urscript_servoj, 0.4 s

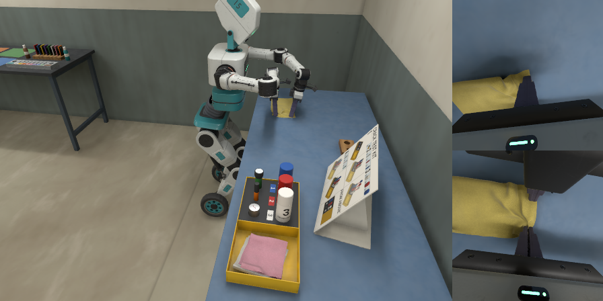R joints 101 40 -100 133 -93 81 -87, 343 -119 16, 14 3 -99, 0 -100 -3, 2. L joints 94 -14 -95 54 -75 92 68, 436 -120 15, -15 2 -99, 0 -100 -2, 0. Torso joints 279. Base. Camera 345 -1793 888, -15 81 -57, 98 17 -1
servoj([1.7670, 0.6972, -1.7384, 2.3171, -1.6297, 1.4166, -1.5205]) # right
rq_move(250) # right
servoj([1.6431, -0.2519, -1.6645, 0.9419, -1.3148, 1.6000, 1.1900]) # left
rq_move(255) # left
set_torso([0.279])
set_base([0.000, 0.000, 0.0000])

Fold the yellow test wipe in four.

servoj([1.7791, 0.7146, -1.7478, 2.3255, -1.6217, 1.4508, -1.5373]) # right
rq_move(246) # right
servoj([1.6322, -0.2732, -1.6527, 0.9046, -1.3132, 1.5797, 1.1701]) # left
rq_move(248) # left
set_base([0.000, 0.000, -0.0001])
